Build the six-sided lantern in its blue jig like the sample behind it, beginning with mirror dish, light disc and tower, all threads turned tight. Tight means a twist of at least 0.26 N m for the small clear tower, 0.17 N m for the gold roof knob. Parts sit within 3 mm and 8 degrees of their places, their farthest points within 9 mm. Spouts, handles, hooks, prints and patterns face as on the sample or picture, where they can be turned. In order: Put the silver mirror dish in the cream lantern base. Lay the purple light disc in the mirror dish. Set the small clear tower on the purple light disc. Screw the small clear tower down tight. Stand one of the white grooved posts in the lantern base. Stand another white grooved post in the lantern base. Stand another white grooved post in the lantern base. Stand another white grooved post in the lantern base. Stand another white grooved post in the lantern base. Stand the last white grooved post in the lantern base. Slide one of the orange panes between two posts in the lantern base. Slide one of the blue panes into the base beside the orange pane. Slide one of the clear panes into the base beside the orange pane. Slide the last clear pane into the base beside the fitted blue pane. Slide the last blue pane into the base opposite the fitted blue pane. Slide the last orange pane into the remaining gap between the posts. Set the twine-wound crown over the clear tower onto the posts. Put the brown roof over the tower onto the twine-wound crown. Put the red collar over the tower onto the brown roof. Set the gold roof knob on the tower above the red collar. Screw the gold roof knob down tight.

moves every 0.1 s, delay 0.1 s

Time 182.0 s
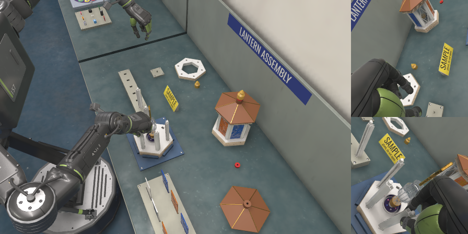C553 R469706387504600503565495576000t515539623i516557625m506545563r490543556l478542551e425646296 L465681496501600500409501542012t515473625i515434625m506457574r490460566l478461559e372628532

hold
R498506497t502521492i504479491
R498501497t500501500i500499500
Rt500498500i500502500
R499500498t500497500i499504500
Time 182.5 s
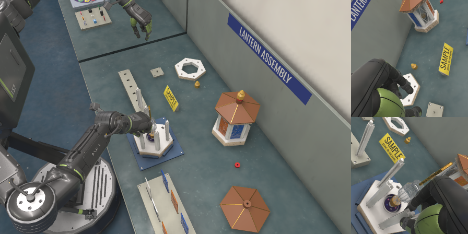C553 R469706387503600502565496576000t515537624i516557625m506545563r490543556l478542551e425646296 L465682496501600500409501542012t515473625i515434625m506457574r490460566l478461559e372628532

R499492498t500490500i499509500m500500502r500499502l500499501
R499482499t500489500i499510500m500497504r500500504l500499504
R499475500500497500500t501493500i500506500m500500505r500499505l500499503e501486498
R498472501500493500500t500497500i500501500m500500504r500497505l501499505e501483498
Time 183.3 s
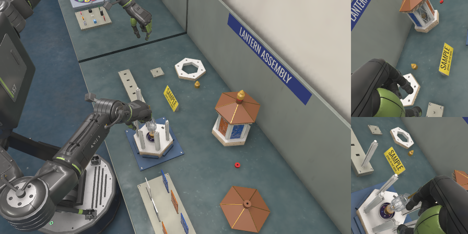C553 R468690388503600502552497585015t515526624i515568625m507544571r490540564l478540557e426637296 L465682496501600500409501542012t515473625i515434625m506457574r490460566l478461559e372628532

R496487523500483500500
R495495528500483500500
R494502533500483500500
R494506537501483500500e518506534
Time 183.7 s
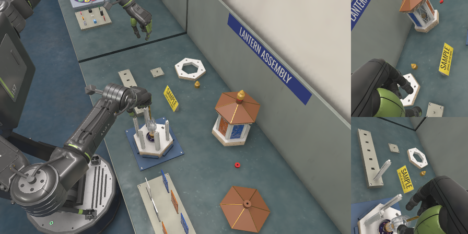C553 R467685398502600502528498596015t515526624i515568625m507544574r490540565l479539559e432636303 L465682496501600500409501542012t515473625i515434625m506457574r490460566l478461559e372628532

R494508539501483500500
R494508539500483500500
R493509539500483500500
R494508539500483500500
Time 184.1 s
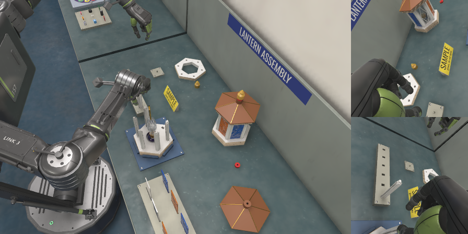C553 R465688416501600502502498600015t515526624i515568625m507544574r490540565l479539559e439639319 L465682496501600500409501542012t515473625i515434625m506457574r490460566l478461559e372628532

R494509538500483500500
R494509537500483499500e505509547
R494511535501483499500e502508546
R495512530501484499500
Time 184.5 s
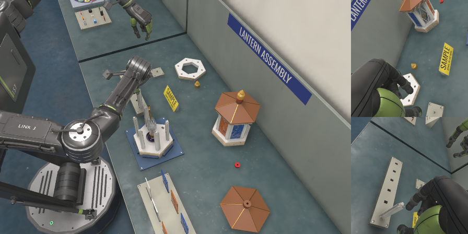C553 R462693433500600502475498597015t515526624i515568625m507544574r490540565l479539559e443644340 L465682496501600500409501542012t515473625i515434625m506457574r490460566l478461559e372628532

R496514519500489500500
R498515508500494500500
R499510501
hold
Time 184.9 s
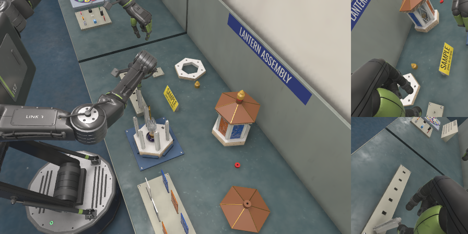C553 R461699443499600502458498591015t515526624i515568625m507544574r490540565l479539559e443648353 L465682496501600499409501542012t515473625i515434625m506457574r490460566l478461559e372628532

hold
hold
R499504499
R499510499
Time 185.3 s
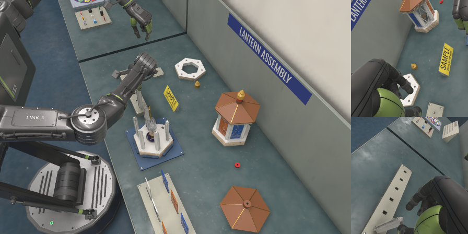C553 R461700443499600502458498591015t515526624i515568625m507544574r490540565l479539559e442649353 L465681496501600500409501542012t515473625i515434625m506457574r490460566l478461559e372628532

R499513499
R499512499
R498511499
R499510499
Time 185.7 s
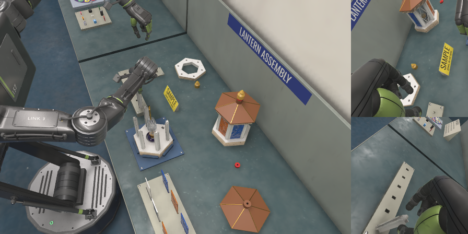C553 R461706443499600502458497591015t515526624i515568625m507544574r490540565l479539559e442652354 L465682496501600500409501542012t515473625i515434625m506457574r490460566l478461559e372628532

R499505499
hold
hold
R499499498
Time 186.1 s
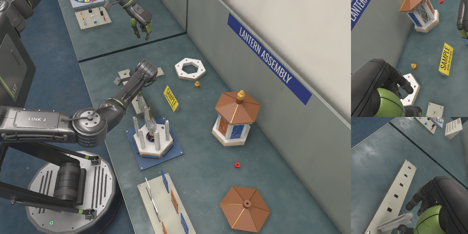C553 R461709443499600502458498591015t515526624i515568625m507544574r490540565l479539559e441654354 L465682496501600500409501542012t515473625i515434625m506457574r490460566l478461559e372628532

Rt500504500i500495500
R499499499
Rt500504500i500494500
Rt500504500i500494500
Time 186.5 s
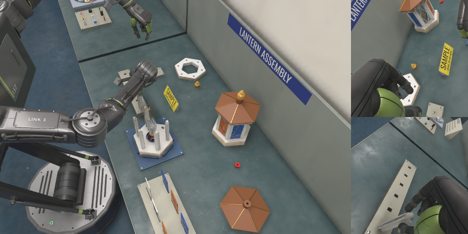C553 R461709443499600502458498591010t515529624i515563626m507544574r490540565l479539559e441654354 L465682496501600500409501542012t515473625i515434625m506457574r490460566l478461559e372628532

Ri501494500
Rt500503500i501494500
Rt500504500i501494500
Rt500504500i501494500
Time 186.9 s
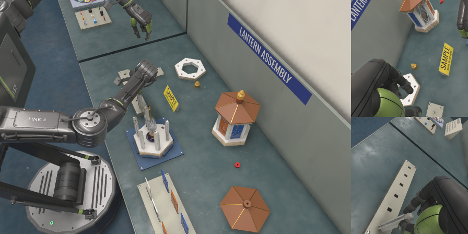C553 R461709443499600502458498591003t515532624i516557626m507544574r490540565l479539559e441654354 L465682496501600500409501542012t515473625i515434625m506457574r490460566l478461559e372628532

Rt500503499i500495498
Rt501510497i502489495m500500498r500500498l500500498
Rt502517494i503483492m500500497r500500497
Rt502519493i503483492m500500497l501500497
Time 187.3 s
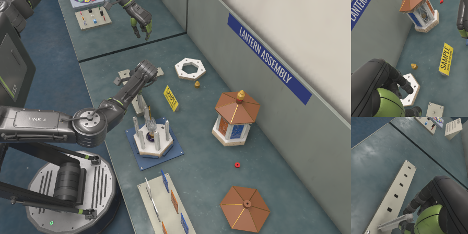C553 R461709443499600502458498591001t515533624i516554625m507544573r490540564l479539558e441654354 L465682496501600500409501542012t515473625i515434625m506457574r490460566l478461559e372628532

R499497499t502519493i503483493m500500497r500500497
R499490499m500500497r500500497l501501498
R499481498i503482493m500500497l500500498
R502478497500504500500m500500497r499500497l500500498e504485497
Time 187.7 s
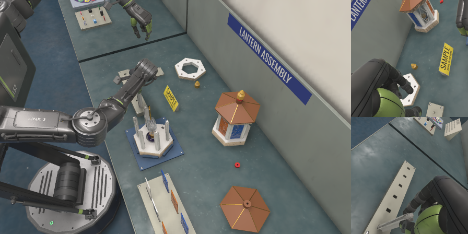C553 R461706443499600502458497591000t515535624i516554625m507544569r491540561l479540555e441653354 L465682496501600500409501542012t515473625i515434625m506457574r490460566l478461559e372628532

R507478496500509500500
R514483493500513500500t503517494i499482491m500500497r500501497l500501498
R519489490500516500500t505513496i497484493m500500497r500501498l500501498
R523492489500518500500t505508498i498490496r500501498
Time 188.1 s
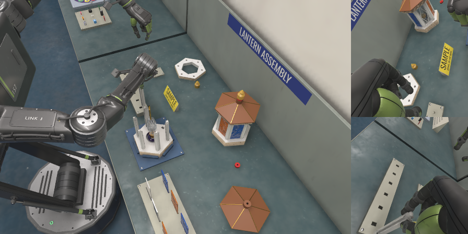C553 R466698441499600502472498596000t513535623i517554626m507544565r490541558l479540553e443647350 L465682496501600500409501542012t515473625i515434625m506457574r490460566l478461559e372628532

R524494488500518500500t505507498i502492497m500501498r500501499l500501499
R523495486500518500500t503508498i501492497l500501499
R521495484500518499500i501491497r500501499
R519494481500517499500t501509498r499501499
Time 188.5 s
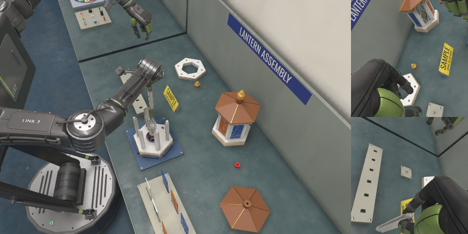C553 R476696436500600502500498600001t516534624i516554626m507545563r490542557l478541551e443645345 L465682496501600500409501542012t515473625i515434625m506457574r490460566l478461559e372628532

R517494479501517500500t502510497r499501499e500489482
R513495477501518500500i502490496
R510495474500518500500t502511497r500501500
R508496473500518500500i502489496
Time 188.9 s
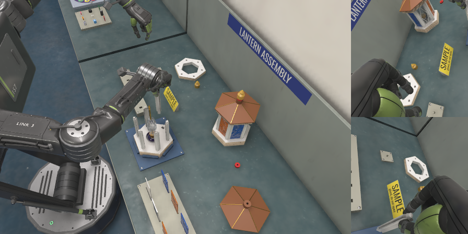C553 R484694427501600503527497596001t516534624i516554626m507545563r490542556l478542551e443640336 L465682496501600500409501542012t515473625i515434625m506457574r490460566l478461559e372628532

R507496473500518500500
R506499474500517500500
R505502477499516500500t502512496i502488495
R502508485499513500500
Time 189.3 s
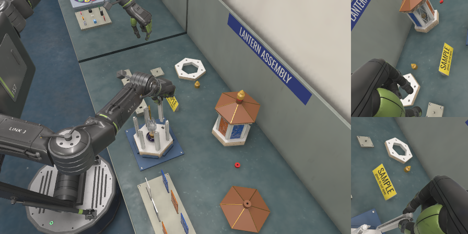C553 R487694415502600502551497586001t516534624i517555626m507545563r490543556l478542551e441636326 L465682496501600500409501542012t515473625i515434625m506457574r490460566l478461559e372628532

R500512493500508500500i502487495e500500499
R500508497t502513496
R499502499500501500500
Ri502486495
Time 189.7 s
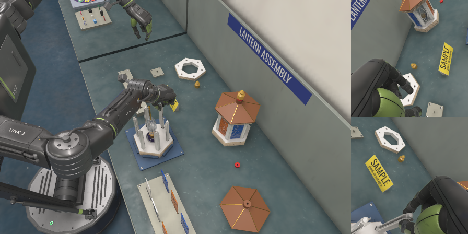C553 R488698413502600502560498580001t515534624i517554626m507545563r490543556l478542551e441636323 L465682496501600499409501542012t515473625i515434625m506457574r490460566l478461559e372629532

Rt502514496
Rt502514495i502485494
R499502499501503500500t503515495
R500504499502505500500i503485494
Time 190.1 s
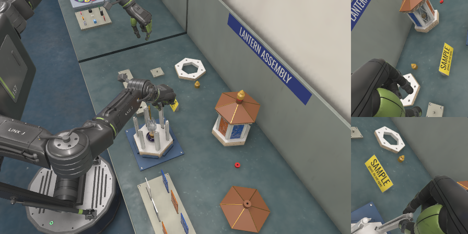C553 R488698413502600502561497579000t515534624i516554626m507545563r490543556l478542551e441636323 L465682496501600500409501542012t515473625i515434625m506457574r490460566l478461559e372629532

R500505498501504500500
R499505498t503516494i503484493
R499504499
R499504499t502517494i502483493
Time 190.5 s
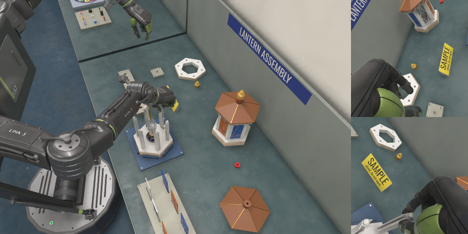C553 R488700413502600503564496576000t515535624i517554626m507545563r490543556l478542551e441637323 L465682496501600500409501542012t515473625i515434625m506457574r490460566l478461559e372629532

Ri503482493
R499504498t503517494
Rt504517494i503482492
hold
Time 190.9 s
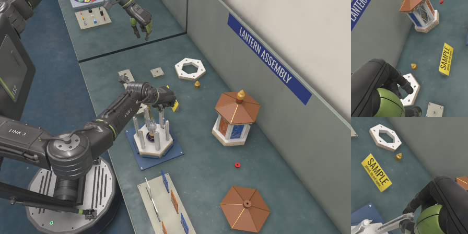C553 R488700413502600504564496576000t515535624i517554626m507545563r490543556l478542551e441637324 L465682496501600500409501542012t515473625i515434625m506457574r490460566l478461559e372629532

hold
R498501498
R498498498t506518494i495483492
R499495498
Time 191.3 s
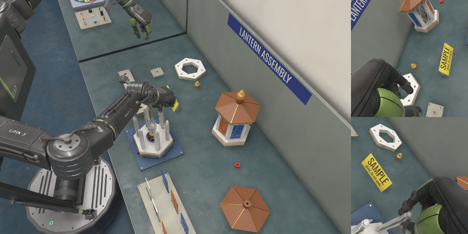C553 R488700413502600503564496576000t513535623i525551625m507545563r490543556l478542551e441637323 L465682496501600500409501542012t515473625i515434625m506457574r490460566l478461559e372629532

R499494499t509518494
R499495499i500483492
R498497499
Ri502484493
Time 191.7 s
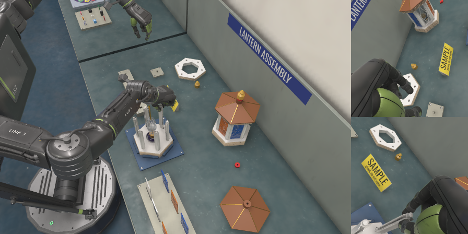C553 R488699413502600503564497576000t517534624i516553625m507545563r490543556l478542551e441637323 L465682496501600500409501542012t515473625i515434625m506457574r490460566l478461559e372629532

hold
R500499499500499500500
R501500499500495500500t502519493
R501501499500491500500
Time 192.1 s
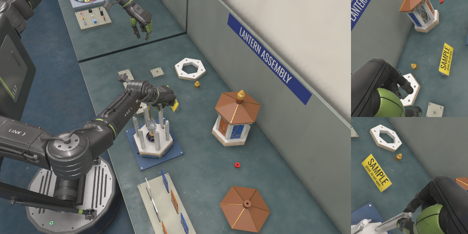C553 R488699413502600503563497577000t519534624i516554625m507545563r490543556l478542551e441637323 L465682496501600500409501542012t515473625i515434625m506457574r490460566l478461559e372629532

R500502499500492500500
R499503499
R499504499
R499504499t501518494i503483493
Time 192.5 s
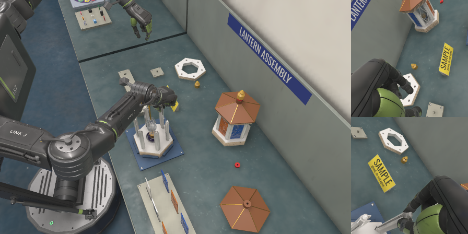C553 R489700413501600503556497583000t518534624i516554625m507545563r490543556l478542551e441638323 L465682496501600500409501542012t515473625i515434625m506457574r490460566l478461559e372629532

hold
R499504498500500500500
R499504498 L500499499
hold
hold
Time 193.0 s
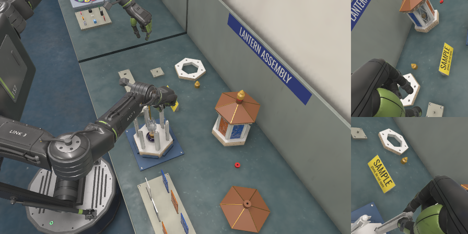C553 R489700413502600503556496583000t518535624i516554626m507545563r490543556l478542551e441639324 L465682496501600500409501542012t515473625i515434625m506457574r490460566l478461559e372629532

R498501498t500517493
R498498498
R499495498
R499493498
hold
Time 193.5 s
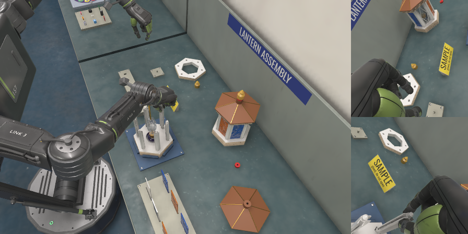C553 R489700413501600503556497583000t516535624i516554626m507545563r490543556l478542551e441638323 L465682496500600500409501542012t515473625i515434625m506457574r490460566l478461559e372629532

hold
R499498499
hold
hold
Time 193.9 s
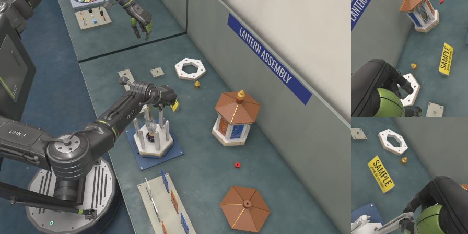C553 R488699413501600503556497583000t516535623i516554626m507545563r490543556l478542551e441638323 L465682496501600500409501542012t515473625i515434625m506457574r490460566l478461559e372629532

hold
R498500499502502499500
R498501498504504498500
R498501497504505497500e498499494
R497500498504505498500
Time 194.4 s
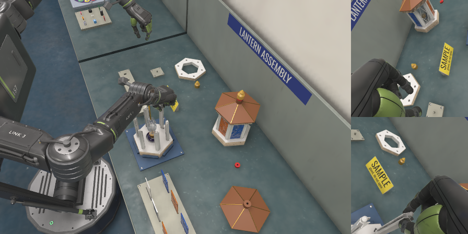C553 R488699413503600506558494581000t516535623i516554626m507545563r490543556l478542551e440638322 L465682496501600499409501542012t515473625i515434625m506457574r490460566l478461559e372629532

R498499499503503499500
Rt501517494i503482492
hold
hold
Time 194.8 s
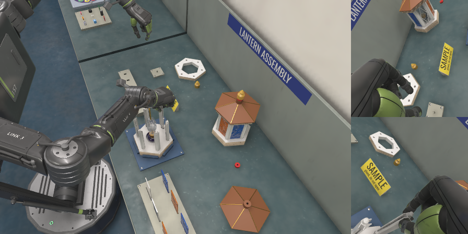C553 R488699412505599510562489578000t516535623i517554626m507545563r490543556l478542551e440638320 L465682496501600500409501542012t515473625i515434625m506457574r490460566l478461559e372628532

R499501499
R500503499
R500505499t505517494i501482492
R499504500
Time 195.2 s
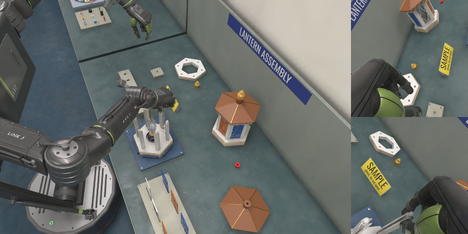C553 R488700413505599509562489578000t514535623i519554626m507545563r490543556l478542551e440639320 L465682496501600500409501542012t515473625i515434625m506457574r490460566l478461559e372628532

R498504499
hold
hold
R499501498
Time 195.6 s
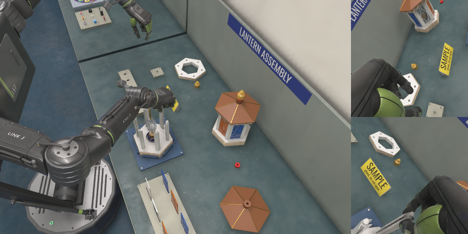C553 R488700413506599510562489578000t515535623i516554625m507545563r490543556l478542551e440639321 L465681496501600500409501542012t515473625i515434625m506457574r490460566l478461559e372628532

R498498498
R498496498
R499494499
R499494499
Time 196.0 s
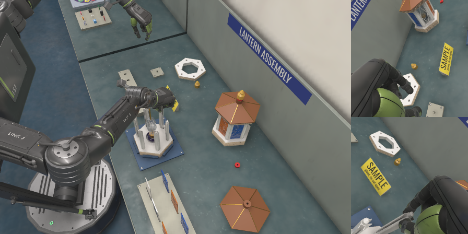C553 R488700413505599509562489578000t516534624i517554625m507545563r490543556l478542551e440639320 L465682496500600500409501542012t515473625i515434625m506457574r490460566l478461559e372628532

hold
hold
hold
R498500498500503498500
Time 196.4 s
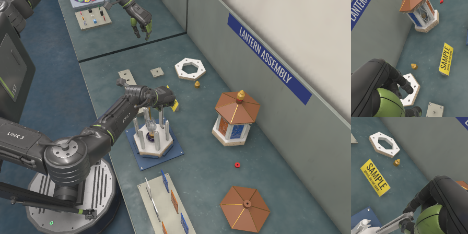C553 R488699413505599509562489578000t516534624i517554625m507545563r490543556l478542551e440638320 L465682496501600500409501542012t515473625i515434625m506457574r490460566l478461559e372628532

R497501498501505496500
R497500499501503497500
hold
hold
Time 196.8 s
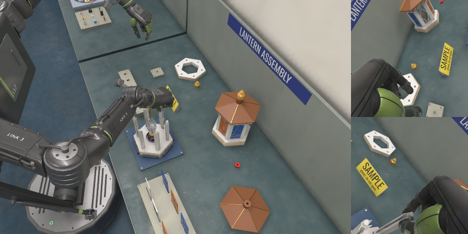C553 R488699412509599510565486575000t516534624i517554625m507545563r490543556l478542551e439639319 L465682496501600500409501542012t515473625i515434625m506457574r490460566l478461559e372628532

hold
R499502499
R499504499
R499504499
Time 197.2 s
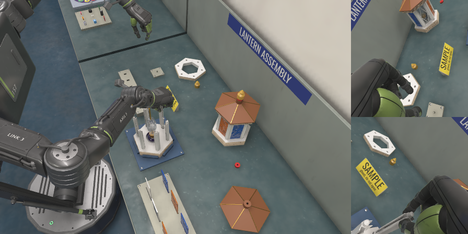C553 R488700413510599510565486575000t516534624i517554625m507545563r490543556l478542551e439639319 L465682496501600500409501542012t515473625i515434625m506457574r490460566l478461559e372628532

R499503499
hold
R498501499
hold
R499500499
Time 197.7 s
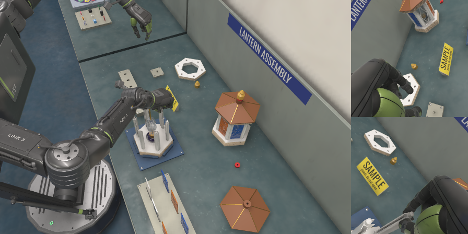C553 R488701413510599510565486575000t516534624i517554625m507545563r490543556l478542551e439640319 L465682496501600500409501542012t515473625i515434625m506457574r490460566l478461559e372628532

Rt503522492i504478490
R499501499t505534484i507467481m500500501
R499502498t506539479i508462475
R498506498t507539479i509461475
R498509498i509461474e500503501
